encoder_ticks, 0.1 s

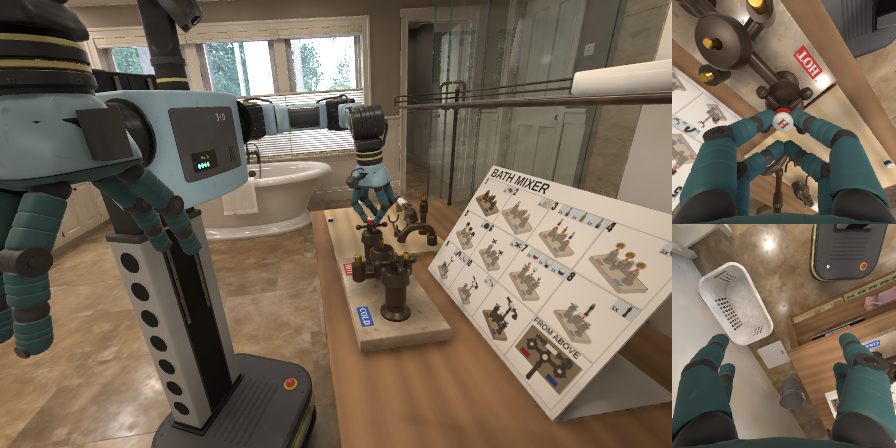R joints -34 85 60 116 -82 116 114, 344 -430 304, 0 0 -100, 0 100 0, 112, tips 19 -66 131, 19 66 131, -19 66 131, -19 -66 131. L joints 90 35 -93 104 86 -91 49, 457 112 164, 4 9 -100, -94 34 -1, 13, tips 19 14 130, 19 -16 130, -19 -5 127, -19 6 127. Torso joints 650. Base. Camera 586 -577 416, -30 89 -36, 95 29 -7
1663,3014,2735,3363,1115,3364,3340,112,19,-66,131,19,66,131,-19,66,131,-19,-66,131,3076,2442,992,3227,3022,1011,2606,13,19,14,130,19,-16,130,-19,-5,127,-19,6,127,650,0,0,2048

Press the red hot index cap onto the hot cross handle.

1663,3019,2735,3362,1118,3363,3343,112,19,-66,131,19,66,131,-19,66,131,-19,-66,131,3070,2444,986,3228,3015,1015,2605,0,18,-12,117,19,22,105,-19,22,107,-19,-22,107,649,0,0,2048
